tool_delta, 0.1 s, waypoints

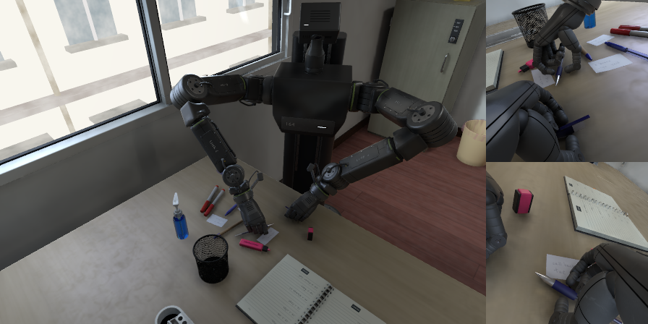R 34 776 698, 23 97 9, 34 0 -94, 9, tips 15 24 90, 15 55 91, 5 36 63, -8 33 56, -18 33 50. L 134 775 765, -32 89 32, 71 0 71, 9, tips 15 -24 91, 15 -54 92, 5 -36 62, -8 -34 55, -18 -33 50. Camera 774, -2 59 81, 100 4 0

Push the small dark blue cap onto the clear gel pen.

R499500503500500501493t500504500i501493500m500500500r500500500l500500501 L499500502500500500492t500496500i501508500m499500500r500501500l500500500
